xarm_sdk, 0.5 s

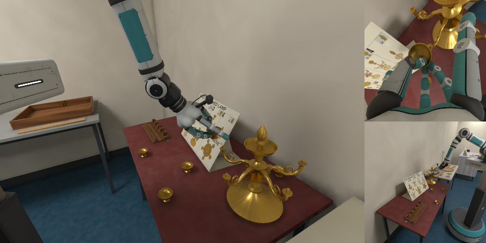R 495 430 244, 60 22 -77, -70 -32 -64, 1, tips 0 -8 146, 98 -32 141, 6 7 147, -6 6 147, -89 -29 145. Base. Camera 501 -153 544, -15 91 -40, 99 14 -7
arm.set_servo_cartesian([494.9, 430.5, 244.0, -140.5, -2.3, -67.4])
arm.set_gripper_position(4)
arm.move_thumb(0.0, -7.5, 145.8)
arm.move_index(98.1, -32.2, 141.2)
arm.move_middle(6.3, 6.7, 147.4)
arm.move_ring(-5.6, 6.3, 146.9)
arm.move_little(-89.3, -28.6, 145.1)
base.move(0.0, 0.0, 0.0)

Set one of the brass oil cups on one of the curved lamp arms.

arm.set_servo_cartesian([506.7, 450.5, 222.4, -140.6, -2.3, -66.5])
arm.set_gripper_position(0)
arm.move_thumb(0.0, 6.8, 136.1)
arm.move_index(99.9, -32.9, 140.3)
arm.move_middle(-3.7, -3.5, 139.2)
arm.move_ring(5.4, -7.8, 135.0)
arm.move_little(-89.5, -29.3, 144.3)
base.move(0.1, 0.2, 0.0)
